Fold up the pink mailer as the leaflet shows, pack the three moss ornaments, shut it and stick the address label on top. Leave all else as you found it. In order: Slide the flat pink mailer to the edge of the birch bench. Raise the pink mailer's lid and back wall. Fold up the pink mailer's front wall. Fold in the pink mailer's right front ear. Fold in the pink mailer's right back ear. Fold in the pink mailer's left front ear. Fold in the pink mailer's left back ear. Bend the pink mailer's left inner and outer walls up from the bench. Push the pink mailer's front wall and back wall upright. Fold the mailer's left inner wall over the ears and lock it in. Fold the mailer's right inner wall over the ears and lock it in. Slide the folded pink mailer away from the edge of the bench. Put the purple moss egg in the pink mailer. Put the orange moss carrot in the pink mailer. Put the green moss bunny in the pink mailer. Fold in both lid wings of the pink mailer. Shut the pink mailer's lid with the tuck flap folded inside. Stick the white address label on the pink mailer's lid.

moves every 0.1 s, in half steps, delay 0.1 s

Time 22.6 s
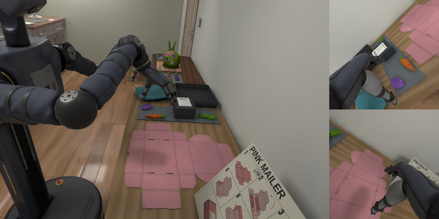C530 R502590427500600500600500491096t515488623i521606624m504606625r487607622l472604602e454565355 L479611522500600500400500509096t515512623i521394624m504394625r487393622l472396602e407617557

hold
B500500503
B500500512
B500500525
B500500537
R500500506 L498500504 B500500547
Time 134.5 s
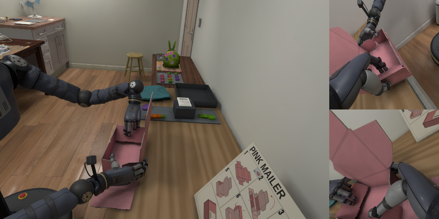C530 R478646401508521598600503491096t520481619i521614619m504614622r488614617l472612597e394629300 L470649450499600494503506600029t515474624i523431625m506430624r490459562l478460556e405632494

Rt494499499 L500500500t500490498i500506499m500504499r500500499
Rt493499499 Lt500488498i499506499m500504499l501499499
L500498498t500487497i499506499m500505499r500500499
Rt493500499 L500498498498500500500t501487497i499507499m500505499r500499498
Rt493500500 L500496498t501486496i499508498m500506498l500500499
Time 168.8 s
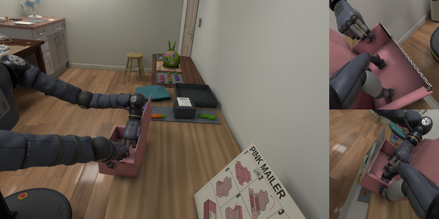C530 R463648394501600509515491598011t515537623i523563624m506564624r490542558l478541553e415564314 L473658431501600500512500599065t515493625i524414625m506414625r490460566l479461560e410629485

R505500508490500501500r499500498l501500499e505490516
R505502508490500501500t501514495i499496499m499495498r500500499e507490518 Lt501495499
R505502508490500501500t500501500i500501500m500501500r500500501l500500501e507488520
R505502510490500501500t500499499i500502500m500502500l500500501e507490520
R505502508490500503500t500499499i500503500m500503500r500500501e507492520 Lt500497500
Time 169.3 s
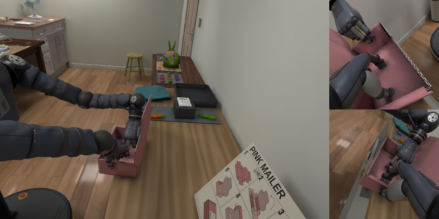C530 R463647395501600500515500599015t515534625i523563624m506564624r490542557l478541552e417562319 L473658431501600500512500599063t515491624i524414625m506414625r490460566l479461560e410629485

R506506506490500503500t500503499i500501500m500501500e507492520
R506506504490500501500t500503499i500502500m500501500 Lt500498501i500502501
R506506504488500503500t500494500i500508501m500507501r500500502l500500502e507494520 Lt500499501
R506506506486500503500t501492499i500511501m500509501l501498503
R505506508482500505500t501489499i500511501m500511501l500499503e510490535
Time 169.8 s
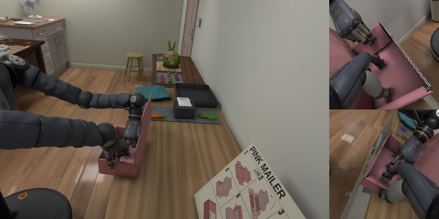C530 R463648396499599490515510598027t514528625i524569625m506570625r490542559l478541554e418559324 L473658432501600500512500599062t515491624i524414626m506413625r490460566l479461560e410629485

R505506508472500506500i500504500m500509500r500498504e513488551 Lt501500500
R507508511466500506500t500495500m500508500r500498505l500500502e514490561 Lt500501500
R507508513464500506500t500499501i500497500e516496565
R507508511464500506500t500499501i500499500m499500500l500500502e516502567 Li501501500
R507508511464500506500m500494500r500500502l500500502e516512565 Lt500502500
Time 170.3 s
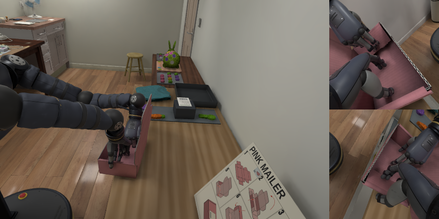C530 R464648397494592462514538591045t515519624i524575625m506582625r490540565l478540557e422557338 L473658432501600500512500599062t515491624i524414626m506414625r490460566l479461560e410629485

R505508508470500506500i500498500m500495500l501499502e513518549 Lm500497502
R506506502482500505500m500495500e508516527
R504502498490500501500i500497500m500495500 Lt500502500i501501500
R504502496492500501500t500501500e502508504 Lt500503500
R504502494492500501500i500496500m500495500e504512500
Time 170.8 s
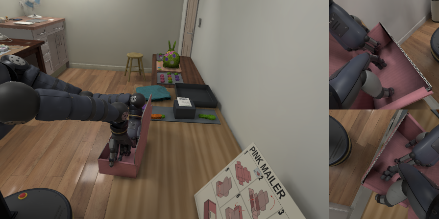C530 R464648398492583444513556582043t515517625i524573625m506577625r490540566l479539559e424560349 L473658431501600500512500599063t515491624i524414626m506414625r490460566l479461560e410629485

R505502492492500501500i500496501m500495500e504508502
R504502494492500501500i500496501m500494500e502506502
Rt500502500i500499500m500499500e502510496 Lt499503500m499496502
R504504498t500509499i500497499m500497499r500500499l500500499 Lt499504500
Rr500500498 Li500500499
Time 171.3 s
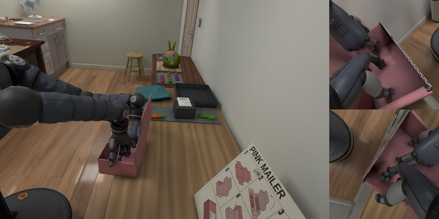C530 R464648397491579440512561578039t516518625i524570626m506574626r490540566l479539559e425563349 L473658431501600500512500599063t515491624i524414626m506414625r490460566l479461560e410629485

R504504498m500497499r500500497l500500498
Rt500506499i499495499m500495499
Rm500495499 Lt499505500
Li500499501m500495502
Rt500506499r500501499l500501499
Rt500507499i500496499m500496499e502510494
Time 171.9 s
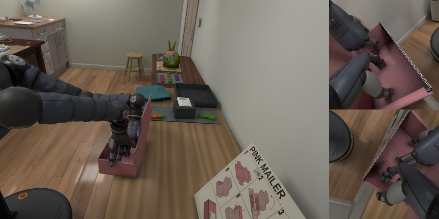C530 R464648396491579440512561578032t515523624i523568625m506572625r490540563l479539557e425563349 L473658431502600500512500599063t515492624i524414625m506414625r490460566l479461560e410629485

Li499500500
Rt501509498i500494499m500495499r500500499e503512492 Lm500495502
Rt501510498m499494499l500500499
Rt501512498i499493499r499500498 Li499501500
Rt501513497m499493498 Lt500503499
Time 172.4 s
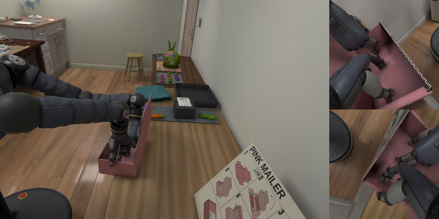C530 R464648396491580440512560579030t515524624i524567625m506570625r490541562l478540556e426565347 L473658431501600500512500599065t515493625i524413625m506414625r490460566l479461560e410629485

hold
R504504496t501515496i499492498m500493498l501500499
R504500494t501517496m500493498r500501499
R504500494500500502500 Lt500501500
Rt501517495i499490497m500491497r500501499 Lt501500500
Lt501500501
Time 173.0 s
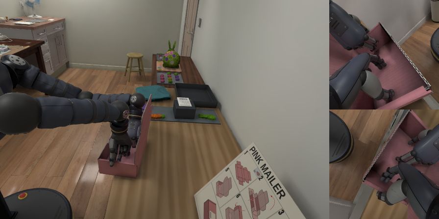C530 R464647396491580441512560579028t516526624i523567626m506570625r490541560l479540555e425565345 L473658432501600499512501599067t515495624i524413625m506413625r490460566l479461560e410629485

Rt501518494i499489496m500490497r500500499l500501499 Lt501499501i499502500
R504502496504500498500
R502502494516500497500t501519494i499488497m499491498r500501498 Lt501499501i500502501
R503502492526500498500 Li500502501
R503502492530500496500t502520494i498488497m499489497l500500499
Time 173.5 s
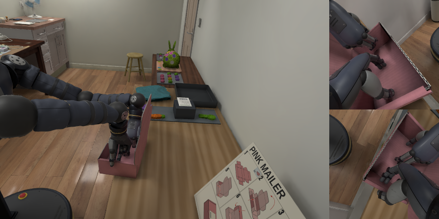C530 R464647396493584447513554583022t516529623i524564624m507567624r490542559l478541554e425565341 L473658432501600500512500599066t515494624i523413625m506413625r490460566l479461560e410629485

R502502494530500496500t502521493i498487496m500489497r500500499 Lt501498500i500502500m501496502
R502504494530500496500t502521493i498488496m500490497r500500499l500500499
R504506496532500496500t503523492i499487496m500490497
R502506496532500496500t503524491m499490496r500501499
R502506496532500496500t503525490i498487495m499490496l500500499
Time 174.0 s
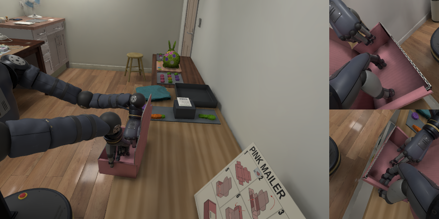C530 R463647395497597475515526596012t515533623i523559624m506561624r490542558l478541552e421569323 L473658432501600500512500599066t515494625i524413626m507413625r490460566l479461560e410629485

R502506496532500496500t503526489i497485495m499489496r500501499 Lt501497500
R502508496532500496500 Li500502500
R502508496532500496500 Lt500496500m500496502
R502508498524500498500
R504508500512500499500t504524490i498484493r500500499l501501499
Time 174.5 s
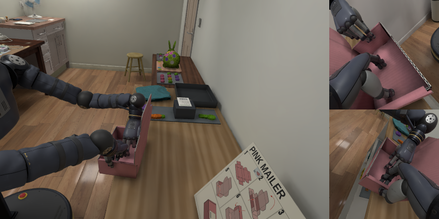C530 R463646394501600505515495599009t515536622i523559625m506560624r490543557l478541552e415580308 L473658432502600499512500599066t515494624i524413625m507413625r490460566l479461560e410629485

Lt501495500
Li500502500
hold
hold
R504510506496500502500
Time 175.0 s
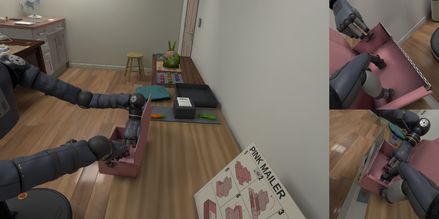C530 R463646394502599510515490598008t515536622i525559625m506560624r490543556l478542551e414582306 L473658432502600500512500599066t515494624i524413625m507413625r490460566l479461560e410629485

R504510506492500503500t503521492i496487494 Lt501495500i500503500m499496502
R504510506490498503500t503517494i497489495m500493496
R505510508490498503500t502511497i498492497m500495498
R505510508490500503500t501504499i500497500m500498500
R506512506490500503500t500500499i501501500m500502500
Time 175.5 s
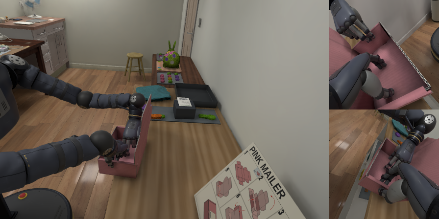C530 R463646395501600503515497599009t515535623i524558625m506559624r490543556l478542551e415579309 L473658432502600500512500599064t515492624i524414625m506413625r490460566l479461560e410629485

R504512506490500501500t500499499i501503500m500503500
R504510506490500501500t500502499i501501500m500501500
R506508506490500503500t500502499i500501500m500501500
R506506506490500503500t501497500i500507500m500506501r500499501l500500501 Lt500497500
R506506506488500503500t501492501i500511500m500510501r500498504l500498504 Li500503501
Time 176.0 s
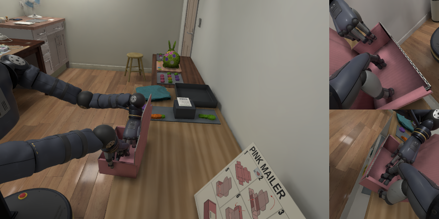C530 R463647395499600493515507599016t515531623i525561625m506562624r490543556l478542551e418576314 L473658432501600500512500599064t515492624i524414625m506413625r490460566l479461560e410629485

R506508506484500503500i500510500m500509501r500499503l500499503
R505508508478500505500t501489501i499509500m500511500r500498506l501498505
R507506511470500506500t500493501i499504500m500509500r500499505l500500503 Lm500497502
R507506513466500506500t500496501m500508500r500500504l500500503
R507506513464500506500i500501500m500505500r500500502l500500502
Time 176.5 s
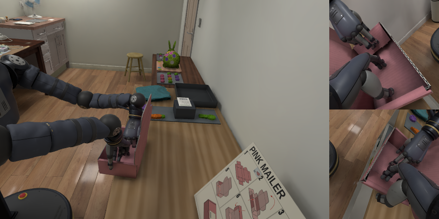C530 R464648397496596472515528595043t515518624i524575625m506578625r490540563l478540556e422570324 L473658432501600499512501599064t515492624i524414626m506413625r490460566l479461560e410629485

R507508511461500507500m500499500r500500502 Lt500498501
R507508509464500506500t500502500m500496500r500499502l501499503
R506506506476500504500t500501500 Li500502500
R504504500488500503500m500495500 Lt500499500
R504502498492500501500m500495500
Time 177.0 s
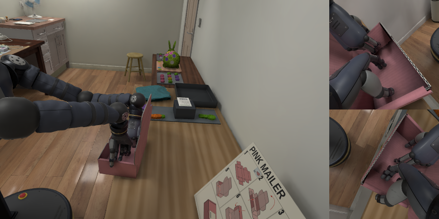C530 R464648398492584446513555583045t515517625i524575625m506578625r490540566l479539560e425566343 L473658432501600500512500599063t515492625i524414626m506413625r490460566l479461560e410629485

R504502496492500501500m500495500 Lm500497502
R504502494492500501500m500495500 Li500502500
R504500494492500501500m500495500 Lt500499500i500501499
Rm500494500
R504504498t500506499i500498500m500497499l500500499
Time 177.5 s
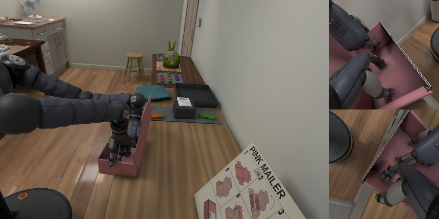C530 R464648397491580440513561579041t515518625i524575625m506573626r490540566l479539560e426565346 L473658432501600500512500599063t515492625i524415625m506413625r490460566l479461560e410629485

Rt500508499i499497500m500497499r500500499l500500498 Li500499500m500497502
Rr500501498
Rt500507499i500496500m500496499l500500498 Lt499500500
Rt500508499m500495499r500501498 Lt499500500
Rt500509498i500496499m500494498r500500498l500501498 Lt499500500i500499501
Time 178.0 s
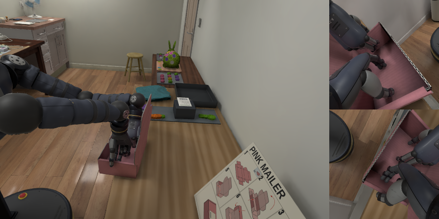C530 R464648396491580440513561579034t515523624i523571625m506572625r490541564l479539558e426565347 L473658432502600500512500599063t515492624i524415625m506413625r490460566l479461560e410629485

Rt501509498i500496499m500493498 Lt500501500
Rt501510498i499496499m499493498r500500498
Rt501511498m499492498l500500499 Li500498500
Rt501512498i500498500
R506504500498500502500t501514497i500497500m500491498r499501499l500500499
Rt501515497i500497500
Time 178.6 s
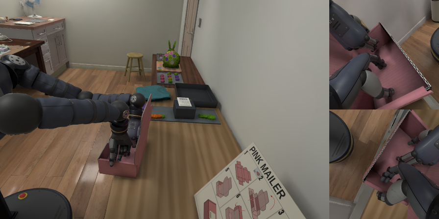C530 R464648396491580440512560579028t515525624i523566624m506570625r490541561l478540555e426565346 L473658432501600499512500599063t515492624i524415626m506413625r490460566l479461560e410629485

Rt501517496i500495499m500489497r500501499l501500499 Li500497500
Rt501518495r500500499
R504504496
R504502494500500500500t501520494i499496499m499490497r500500499l500500499
R504502496t501521494i499494498m499488496r500500499
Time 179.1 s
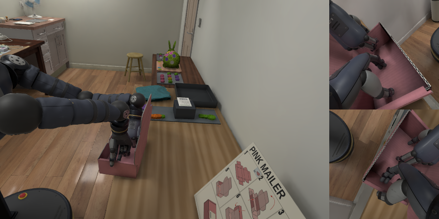C530 R464647396491580440512560579025t516527624i523564624m507568625r490541560l479540554e426565346 L473658432501600499512500599063t515492624i524415625m506413625r490460566l479461560e410629485

Rt501521494i499492498m499487496r500501498l500501499 Lt499502500i500497500m500498502
hold
R504504500500500502500t502521493i499492498m499487496l500501499
R504502498512500499500t502522492m499488496 Li500497500
R504502496524500498500t502524491i499492497m499487495r500500499l500500499 Lt499502500i500497500
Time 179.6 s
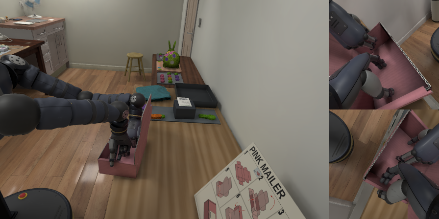C530 R464647395491581441512559580018t516530623i523561624m506565624r490542558l478541553e425565345 L473658432501600500512500599064t515492624i524414625m506413625r490460566l479461560e410629485

R504502496528500496500t502525491i499492498
R502504496530502496500t502524491i499491497m500487495
R502504496532502496500t502525490i499491497m500487495r500501499l500500499 Lt499502500
R502504496532500496500t503526489i499490496m500487495
R502506496530500496500t503526489
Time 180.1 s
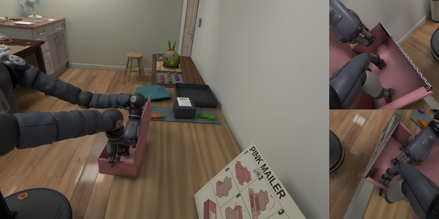C530 R463647395495594466514534593010t515535623i523558623m507560623r490542557l478541552e422568328 L473658431501600500512500599064t515493624i524413625m506414625r490460566l479461560e410629485

R502506498532500496500i499489496m499488495
R502506498532500496500m498488495r500500499
R502506498532500496500
R502508498532500496500
R502508498530500496500
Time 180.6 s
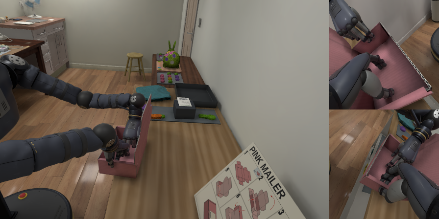C530 R463647394500600495515505599006t515537622i524557623m506558624r490543556l478541551e417576312 L473658431501600500512500599064t515493624i524413625m506414625r490460566l479461560e410629485

R504508500520500499500
hold
Lm500496502
Rt503522491i497489495l501501500 Lm500496501
hold
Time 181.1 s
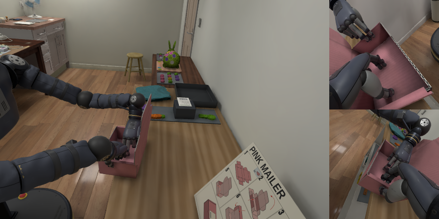C530 R463647394502599510515490598004t515539621i523557623m505558624r490543556l478542551e414582306 L473658431501600500512500599064t515493624i523413625m506414625r490460566l479461560e410629485

hold
R506516506494500502500t503519493i499490496m500490495 Li501498500
R505526508486500503500t503516494i499491497m500491496
R505534508484500503500t503515494i499492497m501492496
R506538506482500505500i499494498m501494498 Li501499500m500496502
R506540504482500505500t503517494i500495498m500496498 Lt500503500
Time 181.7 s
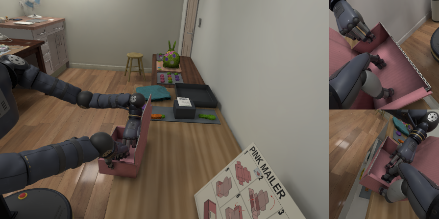C530 R463649394501600501515499599004t515536622i522555623m506556623r490543556l478542551e416580309 L473658432501600500512500599065t515492624i524413625m506413625r490460566l479461560e410629485

R506538504484500505500
R504528504490500503500t502516495i500496499m499496499
Rt502517494i500498500m500495498
Rm500496498
Li501500500
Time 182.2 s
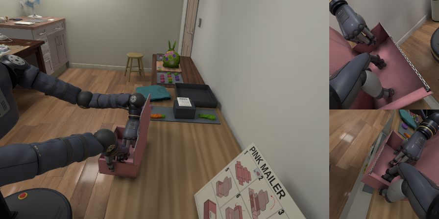C530 R464652395500600492515508599005t515535623i523555623m506555623r490543555l478542551e418578315 L473658431502600500512500599065t515493624i524413625m506414625r490460566l479461560e410629485

Rt502515495i499499499m500497499
R504524500t501511497i500501500m500499500
R504526500t501509497i500502500m500500501 Lt501502499
R502528500t501507498i500503501m500501500 Lm501496502
R502528500t501506498i500503501m500501500
Rt500505499m500501500 Lt500501500m501496502
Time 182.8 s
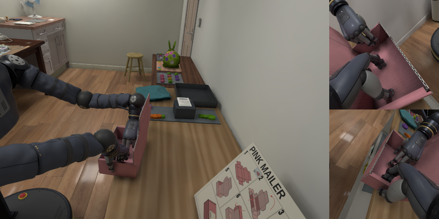C530 R464653395501600491515508599008t515534623i523558623m506556623r490543554l478542551e419578315 L473658432502600499512500599066t515494624i524413625m506414625r490460566l479461560e410629485

Rt500505499i501502501m500501501
Rt500505499m500501501r499500503l500499500 Li500501501
R502524498t500505499l500499501 Lt500500501
Ri500501500m500501500r500499504
Rr500499502 Lm500496502
R502524496508500505500t500503499i500502500m500503500r500499506l501500502 Li500502500
R502524494516500503500t500498500i500505501m500507501r500498506l501498505
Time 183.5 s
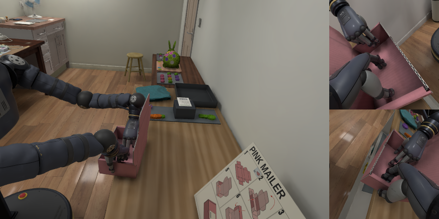C530 R464653395501600491515508599012t515532624i523560625m506558624r490543554l478541552e419578315 L473658432501600499512500599066t515493624i524413626m506413625r490460566l479461560e410629485

R501524492516500503500t500495500i500507501m500509501r500498510l501499504
R501526492514500503500t500495500m500507501r500498509l501498506
R503526492512502505500t500496500r500498509 Li500502500
R503528492512502505500t500498500r500499509 Lt500499500i500503500
R503530492510500505500r500499509
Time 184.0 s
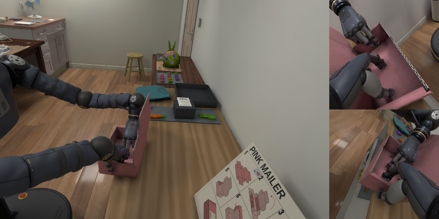C530 R464652395504600505515495599026t515526624i523568626m506567625r490541558l479539558e416583309 L473658432502600500512500599066t515493624i524413626m506413625r490460566l479461560e410629485

R503532492506500506500r500500510 Lm501497502
R502534494503500508500
R502536494r499500510
Rr499500510
R504536494r499501511
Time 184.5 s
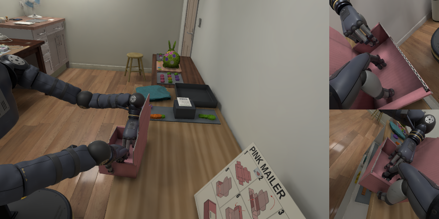C530 R464652395506599511515488598027t515525624i523568626m506568625r490540561l479539559e414585307 L473658432502600499512500599066t515494624i524413625m506414625r490460566l479461560e410629485

R504522494495500510500r500501512 Li500503500
R504506496493500512500r500501512 Lm502496502
R504494500491500511500r500502511 Lt501498500
R504484502491500507500r500502508 L502528506t500497500i500503500
R504486502r500503505 L500508506
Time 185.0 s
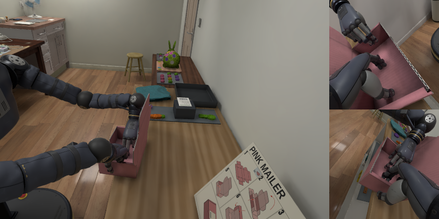C530 R463650394503600507515493599027t515525624i523568626m506568625r490540572l479539559e415582307 L473658431501600499512500599066t516494624i524414625m507414625r490460566l479461560e410629485

Rr500500498 L498482506t499497500
Rr500499494 L498454502t499500500i500499500
L500428500t500501500i500498500m499502499
Rr500499496 L500420500m499504498
Rr500500498 L498424506t500496500i500505500m499502498
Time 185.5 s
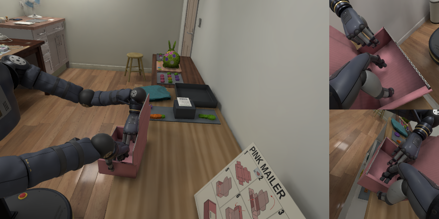C530 R464648394501600505515495599027t515525624i523568626m506568625r490541571l479539559e415581308 L473649432500600502512498599064t515492624i524415625m508410627r490460566l479461560e412625485

Rr500500498 L496446534496498502500t500495500i500505500m499505499
Rr500500498 L492474564492496501500t500491500i500509500m500509500
Rr500500498 L489494581492496501500t500489500i500510500m500512500
Rr500500498 L489502579492496501500t500490500i500505500m500512500
Rr500500498 L493504548494496502500t500497500i500505500m500505500
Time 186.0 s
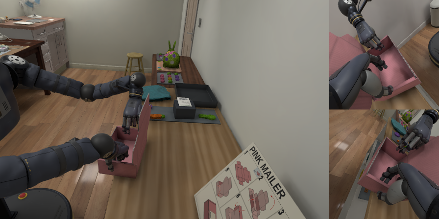C530 R464648394501600505515495599027t515525624i523568626m506568625r490541568l479539559e415581308 L471637444499600498510502600047t515484624i524423625m507421625r490460566l479461560e411622493

Lt500498500m500504500
Li500503500m500501500
Lt500495499i499503499m500503499r500500497l500500498
Lt500499500i500501500m500501500r499500500l499500500
R500500502 Lt500495499i500503499m500503499r500500499l500500499
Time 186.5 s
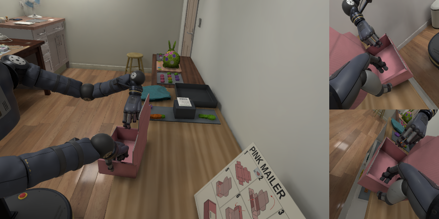C530 R464648394501600505515495599027t515525624i523568626m506568625r490540566l479539559e415581308 L470637450499600495508505600035t515478624i524429625m506428625r490460565l479461559e409623497

R498500502 L500500502t500501500i500499500m500500501r500500502l500500501
R496498502 L498498502i500499500
hold
hold
R500500500
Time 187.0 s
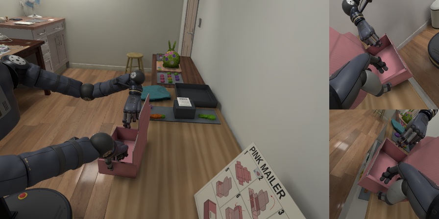C530 R463648395501600505515495599027t515525624i523568626m506568625r490540566l479539559e415580308 L470637450499600495508505600033t515477624i524429625m506429626r490460566l479461559e409623497

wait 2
Le499488518
Le498474534
Le497466538
Le496464536
Le496462534
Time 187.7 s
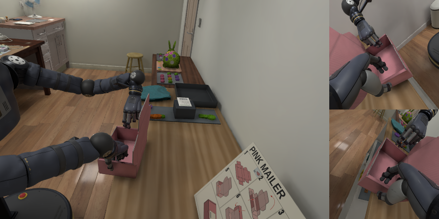C530 R463647395501600505515495599027t515525624i523568626m506568625r490540566l479539559e415580308 L470637450499600495508505600034t515477624i524429625m506429626r490460566l479461560e408618503

Le498462530
Le498462526
Le498458524
Le499460520
hold
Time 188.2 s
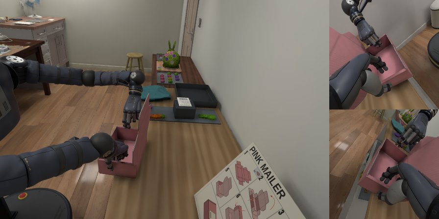C530 R463647395501600505515495599027t515525624i523568626m506568625r490540566l479539559e415580308 L470637450499600495508505600034t515477624i524429625m506429626r490460566l479461560e408607511

hold
hold
R498500498t500501500i500499500 L498522498t500498500i500502500m500502499
R496500496t501505499i500497499m500498499r500500499 L498542498500500498500t500497500i500501500m500503499r500500499e494514504
Rt500503500i500496500m500497500 L498550498t500498501i500502501m500504500r499500500
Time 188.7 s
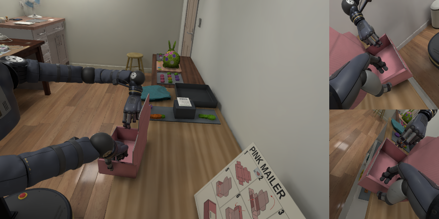C530 R463648395501600505515495599027t515525624i523568626m506568625r490540566l479539559e415580308 L470639450499600495508505600033t515477624i524429625m506429626r490460566l479461560e407606512

Rt500504500i500495500m500496500 L498546498t500497500i500504500m500503500
Rm500496501 L498528498t500496500i500502500
Rt500503500i500495500m500496500 Lt500498500i500502500m500501500
Rt500503500m500495500 Lt500496499i500502499m500503499r501500499
Rt500504500i500495500m500495500 Lt500498500i500503500m500503500r501500500
